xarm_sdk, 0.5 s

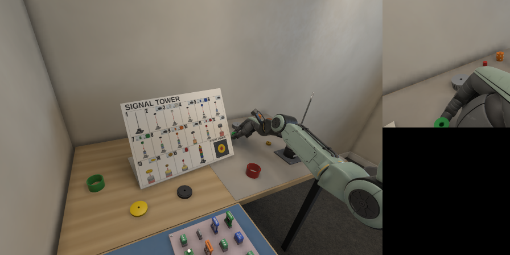R 652 -80 43, 49 47 -73, 69 -72 0, 7, tips 20 37 148, 21 73 150, 8 53 86, -13 48 77. Base. Camera 68 477 515, 77 -41 -50, -45 -89 4
arm.set_servo_cartesian([651.6, -79.6, 43.4, -179.8, -42.9, 43.6])
arm.set_gripper_position(51)
arm.move_thumb(19.7, 36.9, 148.1)
arm.move_index(21.0, 73.5, 149.8)
arm.move_middle(8.1, 52.5, 86.3)
arm.move_ring(-13.3, 48.5, 76.5)
base.move(0.0, 0.0, 0.0)

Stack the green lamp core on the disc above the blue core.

arm.set_servo_cartesian([621.8, -102.1, 141.8, -179.8, -42.9, 43.4])
arm.set_gripper_position(0)
arm.move_thumb(20.7, 47.0, 145.2)
arm.move_index(23.0, 62.7, 147.0)
arm.move_middle(8.2, 52.6, 80.3)
arm.move_ring(-13.2, 49.0, 71.6)
